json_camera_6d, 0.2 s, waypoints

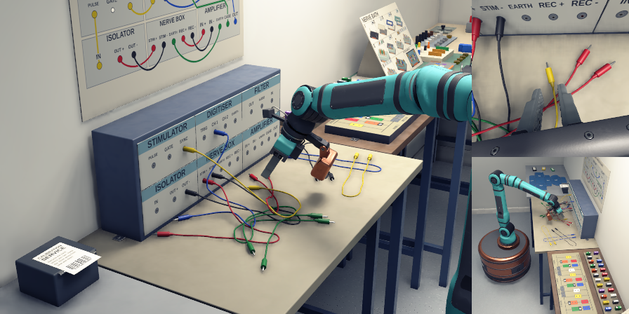R 84 37 1746, -47 75 47, 30 -37 88, 22. Camera 760, -2 -92 -38
{"arm": {"position": [0.084, 0.037, 1.746], "rotation": [-0.834, -0.550, 0.053, 0.298, -0.366, 0.882], "gripper": 0.022}}

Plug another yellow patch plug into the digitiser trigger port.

{"arm": {"position": [0.068, 0.044, 1.756], "rotation": [-0.842, -0.538, 0.027, 0.264, -0.369, 0.891], "gripper": 0.022}}
